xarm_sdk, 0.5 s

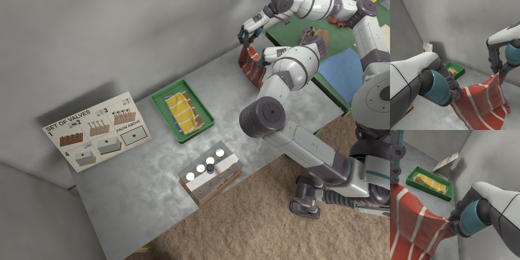R 745 -335 227, 16 15 -98, 72 66 22, 0, tips 20 46 153, 31 62 155, 5 61 154. L 619 -217 260, 35 -14 -93, -85 -46 -25, 0, tips 20 -50 153, 30 -59 154, 5 -61 155. Base. Camera 519 630 1268, 23 -36 -91, -91 -42 -6
right.set_servo_cartesian([744.9, -335.4, 226.9, 167.5, -0.1, 132.4])
right.set_gripper_position(0)
right.move_thumb(19.8, 46.1, 153.5)
right.move_index(30.5, 61.6, 154.6)
right.move_middle(4.7, 61.1, 154.4)
left.set_servo_cartesian([618.9, -216.6, 260.1, -165.1, -16.1, -65.5])
left.set_gripper_position(0)
left.move_thumb(19.8, -50.0, 152.7)
left.move_index(30.2, -59.3, 153.8)
left.move_middle(5.4, -60.9, 154.6)
base.move(0.0, 0.0, 0.0)

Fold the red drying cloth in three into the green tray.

right.set_servo_cartesian([747.0, -330.3, 225.1, 167.5, 0.0, 132.7])
right.move_thumb(24.6, 76.9, 141.3)
right.move_index(28.0, 42.4, 145.4)
right.move_middle(6.6, 50.9, 149.1)
left.set_servo_cartesian([621.5, -209.7, 256.6, -165.0, -15.6, -64.9])
left.move_thumb(25.0, -78.5, 139.9)
left.move_index(28.4, -40.9, 144.7)
left.move_middle(6.7, -51.2, 149.1)
